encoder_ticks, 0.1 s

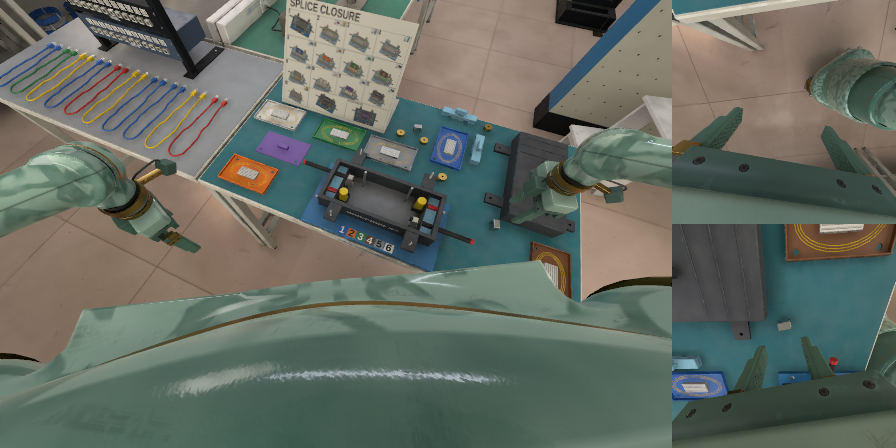R joints 9 90 -36 108 99 -70 148, 317 -490 110, 1 1 -100, -95 30 -1, 47. L joints 48 74 -65 127 98 -97 32, 331 326 145, 0 -1 -100, -76 -65 1, 110. Torso joints 400. Base. Camera 105 -6 613, 40 -4 -92, -10 -99 0
2152,3073,1636,3279,3169,1255,3729,47,2597,2885,1306,3489,3167,939,2411,110,400,0,0,2048

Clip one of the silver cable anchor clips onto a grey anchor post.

2143,3056,1628,3259,3150,1271,3732,47,2597,2885,1306,3489,3167,939,2411,110,400,0,0,2048
